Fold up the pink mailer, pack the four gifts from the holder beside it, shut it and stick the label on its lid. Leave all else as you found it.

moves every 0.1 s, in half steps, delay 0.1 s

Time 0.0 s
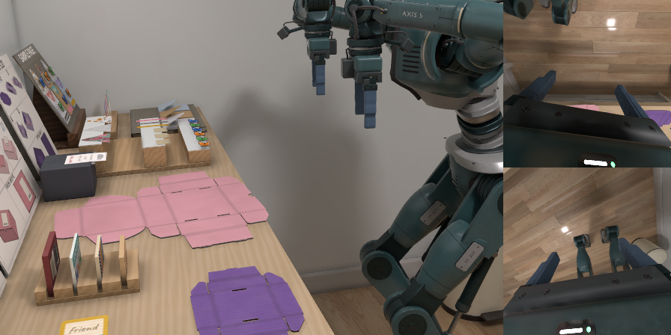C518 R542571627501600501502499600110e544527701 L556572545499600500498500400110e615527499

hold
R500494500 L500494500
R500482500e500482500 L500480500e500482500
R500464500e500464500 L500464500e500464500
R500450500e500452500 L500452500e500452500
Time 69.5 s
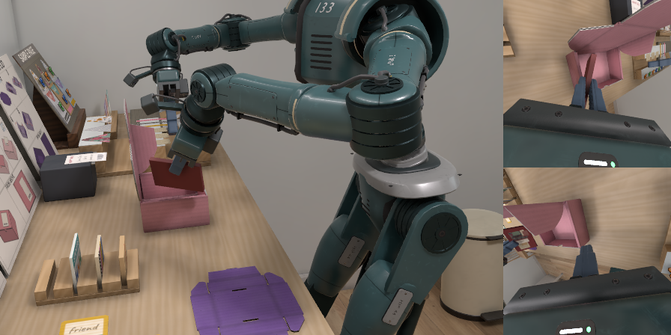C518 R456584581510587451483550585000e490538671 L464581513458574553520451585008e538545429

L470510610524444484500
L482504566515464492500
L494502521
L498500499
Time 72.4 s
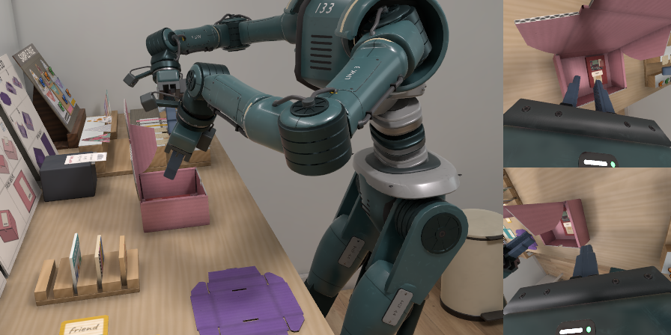C518 R456583581510587451483550585000e490538671 L461585519461582542531469590026e529546433

L510488380484554510500
L482496388485554508500
L450506397485556508500
L425516410484556510500
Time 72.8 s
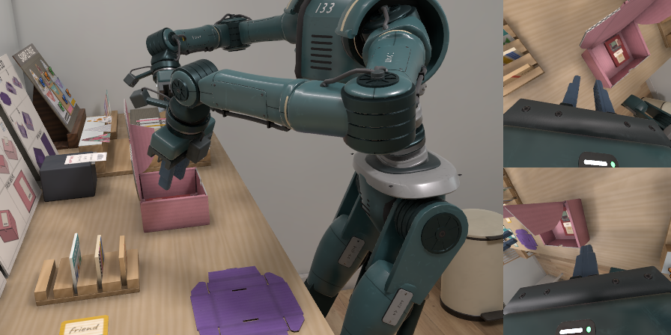C518 R456583581510587451483550585000e490538671 L462583497471584545561480577026e539541428

L412520419484556512500
L406520423484554512500
L406522423484554510500
L415520430484550510500
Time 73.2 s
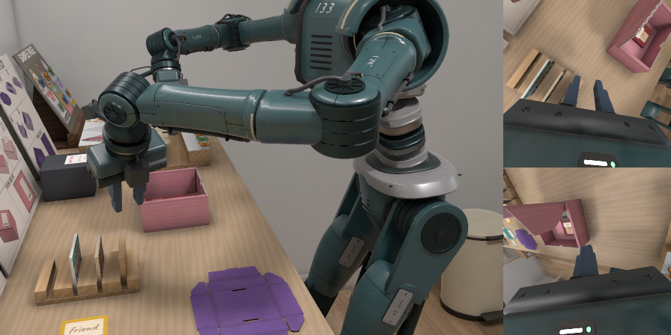C518 R456584581510587451483550585000e490538671 L445586479483587546587491549026e527544433

L423518437485544508500
L443514453488532507500
L472508477493516504500
L492504493
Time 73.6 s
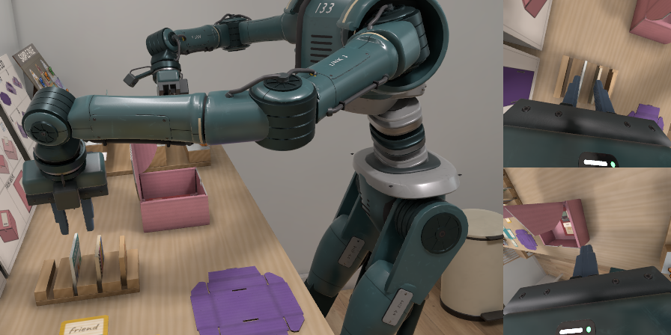C518 R456584581510587451483550585000e490538671 L430590466492590543598499521026e509543445

hold
hold
L499518502
L500536500
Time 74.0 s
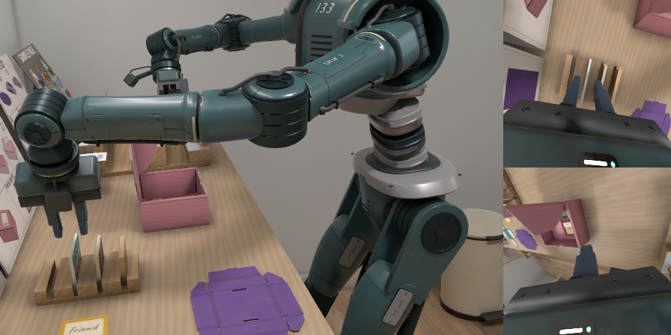C518 R456584581510587451483550585000e490538671 L429590466492590542598500519026e508543446

L500548500
L498542501500502500474
L499526502
hold
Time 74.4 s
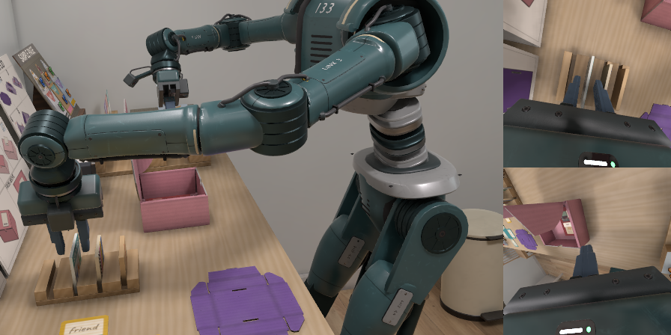C518 R456584581510587451483550585000e490538671 L429598466492591542598500518021e508546447

hold
hold
hold
L498496499
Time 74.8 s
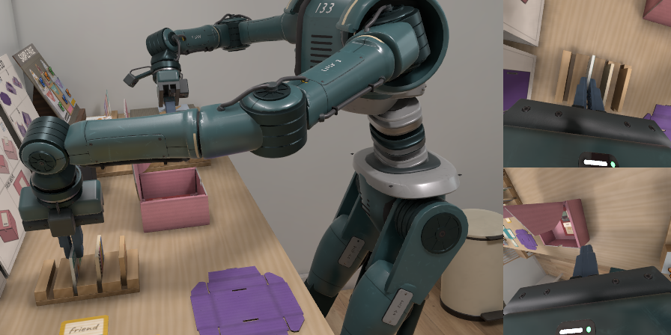C518 R456584581510587451483550585000e490538671 L429600466492591542598500518004e508546448

L500478500
L500452500
L506420500
L515406507502496499500
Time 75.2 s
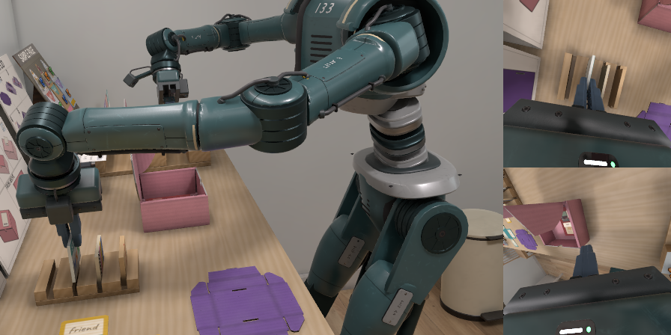C518 R456584581510587451483550585000e490538671 L429593466492591542598501518004e508544447

L544432528510476495500
L572470551518456489500
L591492565524444484500
L593494570526440483500e600502445
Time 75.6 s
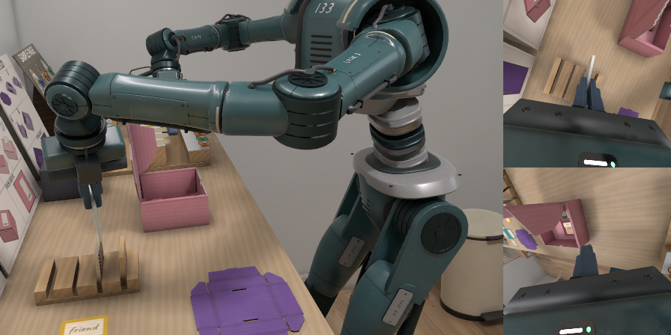C518 R456584581510587451483550585000e490538671 L439581473487588546592494538004e518542438

L595494573527440481500
L594496575529440482500
L584496582528440483500
L567498589526440483500
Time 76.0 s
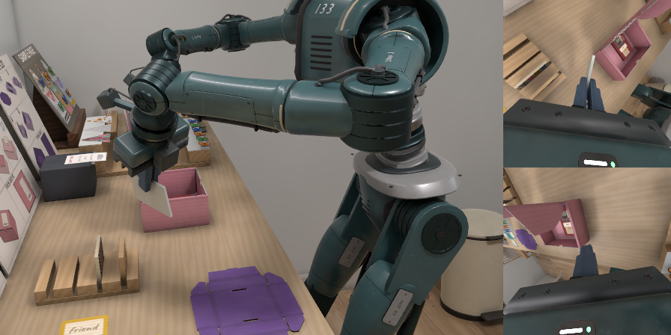C518 R456584581510587451483550585000e490538671 L458580487475581553566474570004e538541428

L540504600524440482500
L513506607524442482500
L493510613526442483500
L479510611526440485500
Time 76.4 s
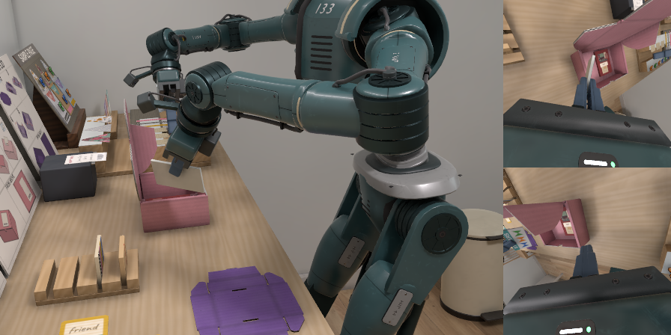C518 R456584581510587451483550585000e490538671 L465580508462575553529455585004e542542427

L474512613526438485500
L471510608524440484500e403558564
L479506575518458489500e432540552
L491500531509480497500
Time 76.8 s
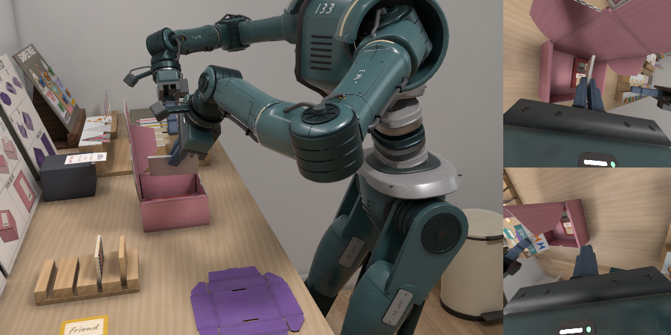C518 R456583581510587451483550585000e490538671 L460583531449572547489440579004e524552437

L498500501502494499500
L499500496
hold
hold
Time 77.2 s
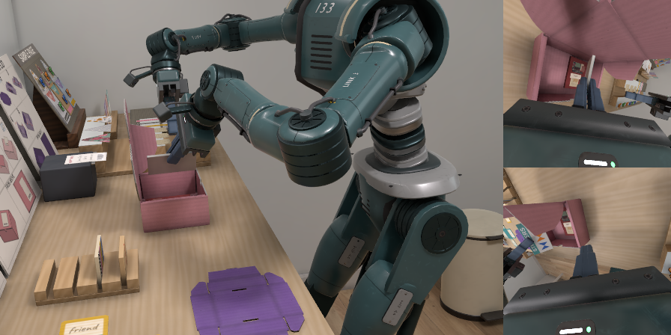C518 R456584581510587451483550585000e490538671 L459583533447571546484438577004e521555441

hold
hold
L501498498
hold
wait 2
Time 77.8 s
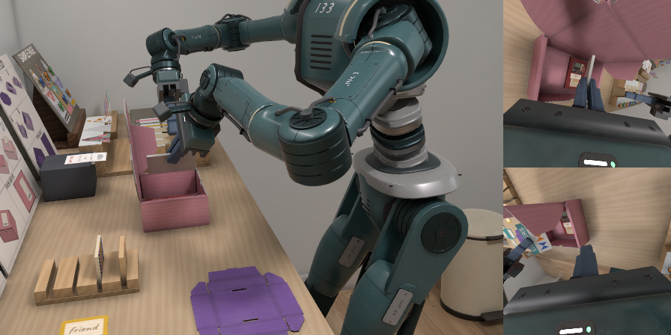C518 R456584581510587451483550585000e490538671 L459582532447571546484438577004e521554440

L491528522
L483556543
L479572554
L481566549
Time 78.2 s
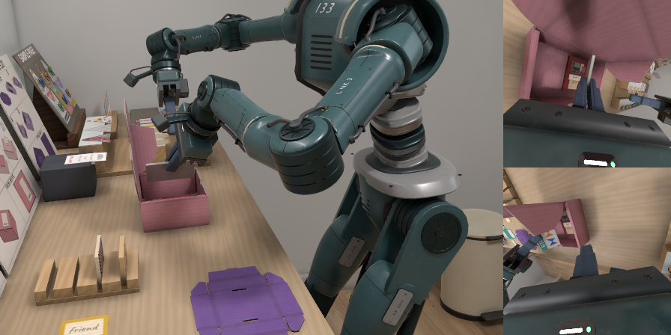C518 R456584581510587451483550585000e490538671 L457590538447571546484438577004e518558444

L486550538
L490534526499500502526
L496516513
L499506504500500500500
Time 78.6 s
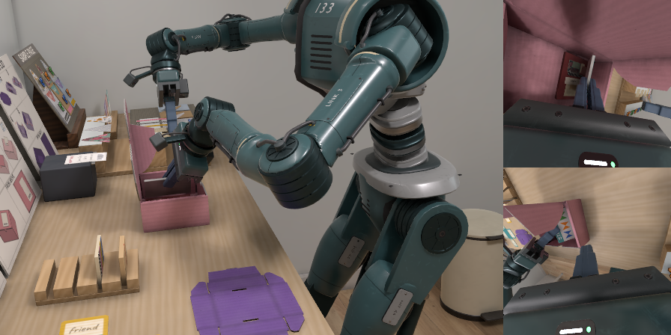C518 R456584581510587451483550585000e490537671 L454600545447571546484439577008e515566452

Le497494497
hold
hold
L501500498
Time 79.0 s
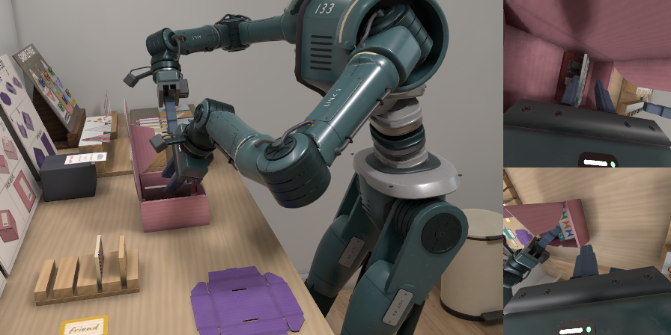C518 R456584581510587451483550585000e490538671 L454600545447571546484439577030e514566452

L497504489492500498500
L495508475484500497500
L497512468474500496500
L505506464468504494496
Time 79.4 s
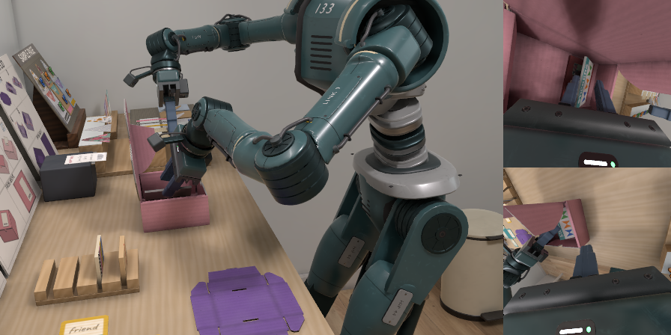C518 R456584581510587451483550585000e490538671 L453601542448575541484445582030e513565452

L517462464471524499500
L527416458477546508500
L534414431482558511500
L534440404484562510500e579422413
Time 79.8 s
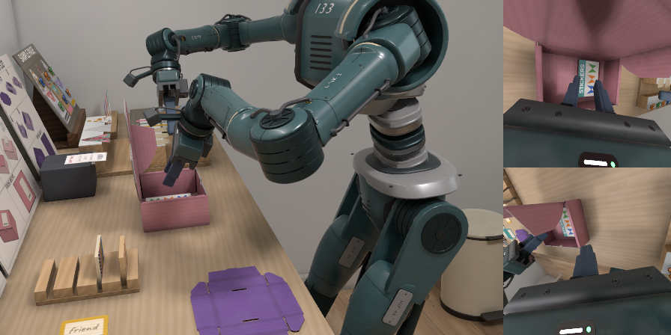C518 R456584581510587451483550585000e490538671 L457591534454581536504462592026e512556447

L530464382484564510500
L525478376484562512500
L514486372484562512500
L501492375484562512500
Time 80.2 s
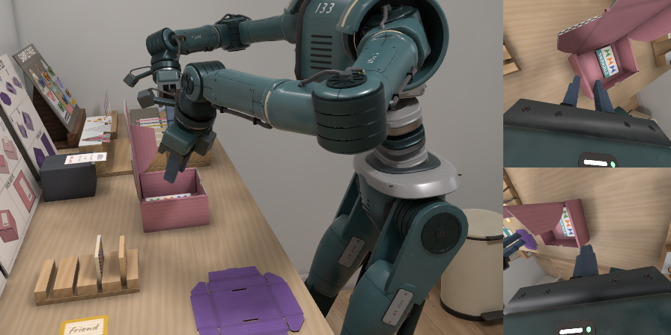C518 R456584581510586451483550585000e490538671 L463584509465583544546475585026e531542431

L471506384482564511500
L440520396482564511500
L420530406482564511500
L414532411482562511500
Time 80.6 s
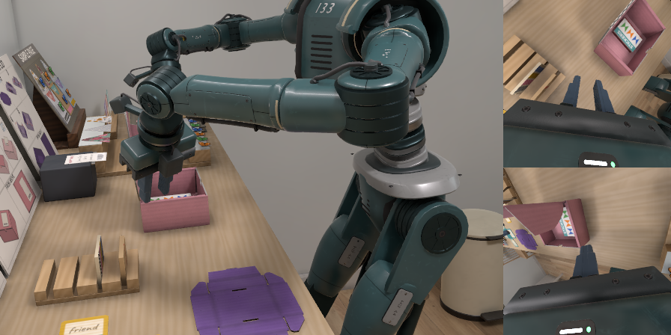C518 R456584581510587451483550585000e490538671 L455585486479586546580488558026e537539429

L414532413482562511500
L417530416482558511500
L446520446488538507500
L479510479
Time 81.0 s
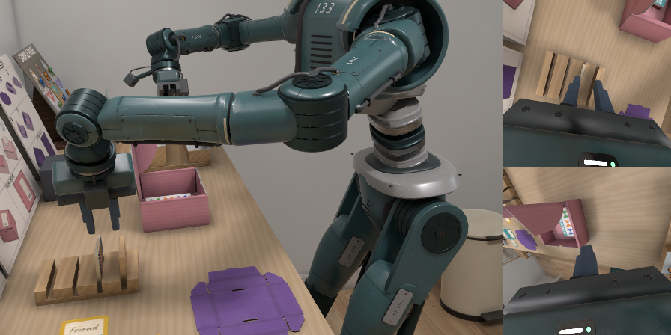C518 R456584581510587451483550585000e490538671 L438592468491590543598499521026e520542437

hold
L500502500498500501500
L498504499
L498518499
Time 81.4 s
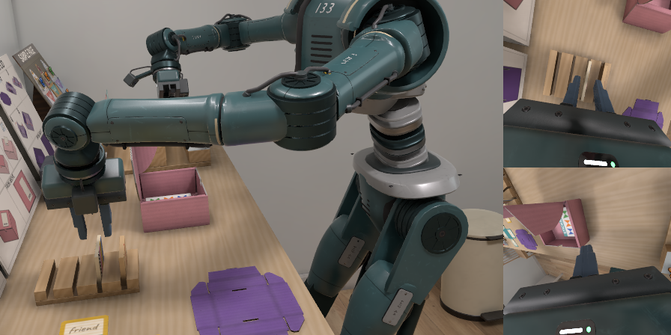C518 R456584581510587451483550585000e490538671 L437592467492591542598500518026e517542439

L500534500500502500500
L500544500
L498542499500500500474
L500528500
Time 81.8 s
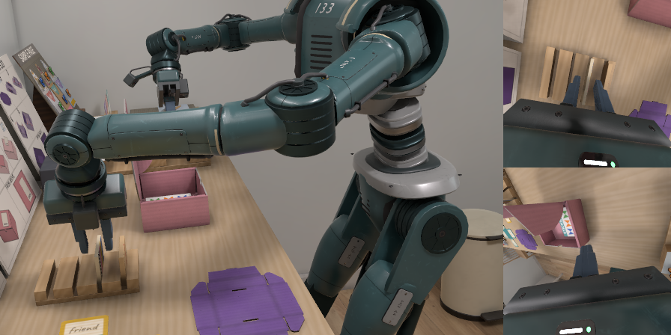C518 R456584581510587451483550585000e490538671 L437599467492591542598500518026e516545440

hold
hold
hold
hold
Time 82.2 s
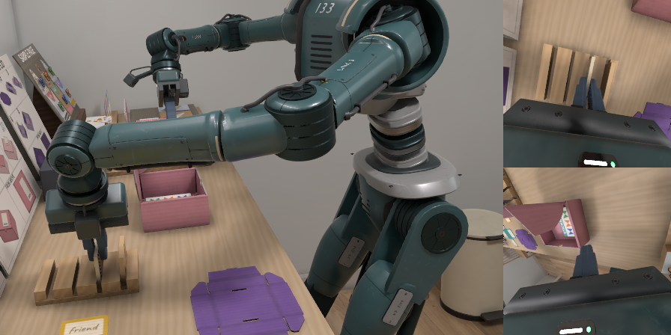C518 R456584581510587451483550585000e490538671 L437601467492591542598500518005e516546440

L500496500
L500480500
L500456500
L504424501
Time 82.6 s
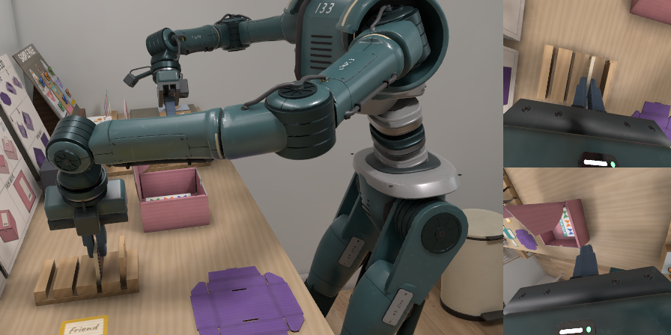C518 R456584581510587451483550585000e490538671 L437599467492591542598500518005e516545440

L513404506502498501500e510456482
L537424528508478494500e541470469
L563462555519456487500e567492460
L578486568524442484500
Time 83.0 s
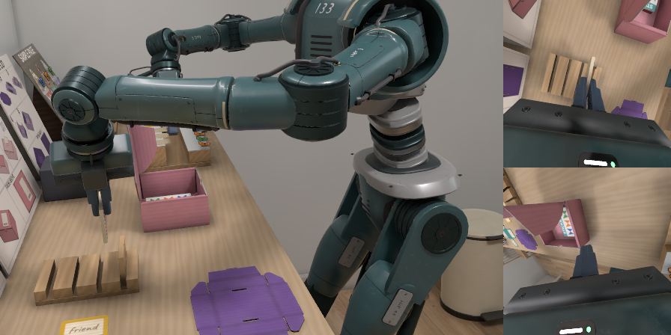C518 R456584581510587451483550585000e490538671 L444583472489589545595495532005e524539434

L580488573526440483500
L578488574528440483500
L571490576528440483500
L558492583526438483500
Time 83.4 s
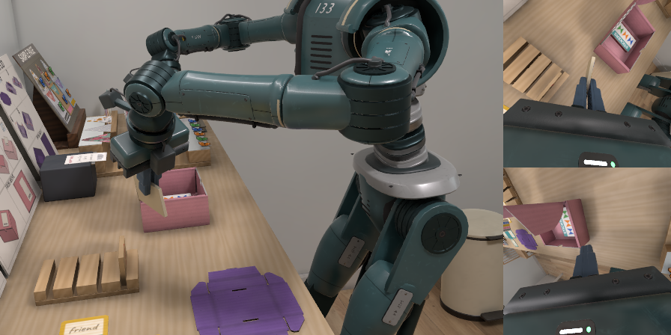C518 R456584581510587451483550585000e490538671 L458580485479582553575479563005e537538428

L543496593526440483500
L520502600524440482500
L501508601524440482500
L485510602526438483500
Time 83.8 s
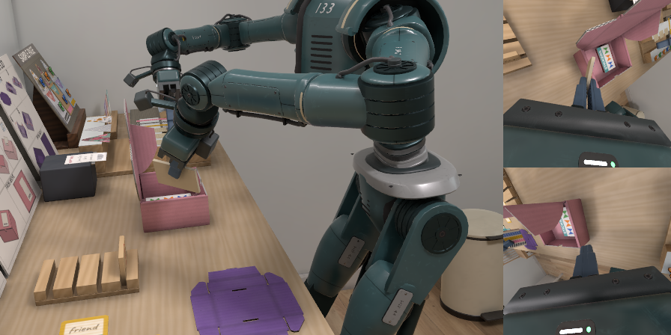C518 R456584581510587451483550585000e490538671 L465580507463576554533457584005e541539427

L477510602526438483500e424530531
L473510601524438482500
L475508595524442484500
L483506562517460491500
